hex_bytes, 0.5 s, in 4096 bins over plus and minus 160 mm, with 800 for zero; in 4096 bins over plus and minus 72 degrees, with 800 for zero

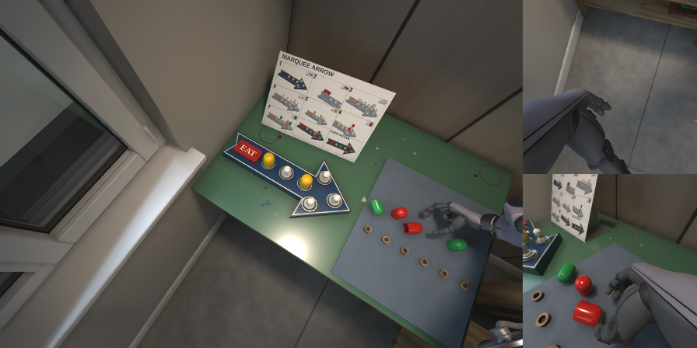R 586 857 155, -54 81 -24, -1 27 96, 52, tips 15 13 124, 24 80 126, 5 80 126, -11 40 66, -27 38 59. L -159 1074 -440, 30 61 -73, 20 -79 -58, 96, tips 15 12 123, 26 -105 124, 5 -106 125, -16 -106 122, -40 -102 103. Base. Camera 1733, 0 93 36, 100 0 0

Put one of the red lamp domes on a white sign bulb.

80E81B8DC80280E7FD756800800800800800800800800800800800800800800800800800800800800800000800800800800800800800800800800800800800800800800800800
